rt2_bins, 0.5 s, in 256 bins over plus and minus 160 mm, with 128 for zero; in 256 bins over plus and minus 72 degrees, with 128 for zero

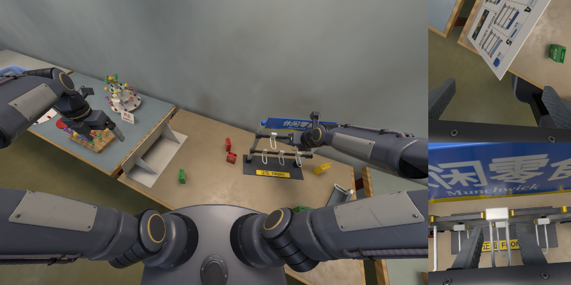R 428 -363 294, 49 -5 -87, -10 -100 0, 41. L 371 411 401, 0 0 -100, 0 -100 0, 110. Base. Head 0 54. Camera 44 0 831, 58 0 -81, 0 -100 0

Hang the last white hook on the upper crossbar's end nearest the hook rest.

0 119 128 141 128 129 126 158 128 128 128 128 128 128 0 128 128 128 128 128
